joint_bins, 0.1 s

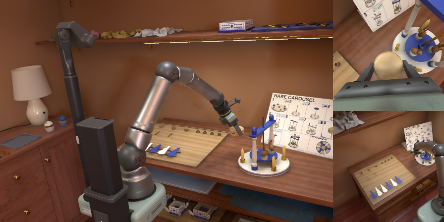R joints 15 32 -2 96 -22 28 43, 635 -228 929, 35 -31 -88, -67 -74 0, 80. Torso joints 469. Camera -850 -786 1594, 79 53 -32, 52 -85 -10

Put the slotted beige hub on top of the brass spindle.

135 125 132 120 133 138 119 161 128
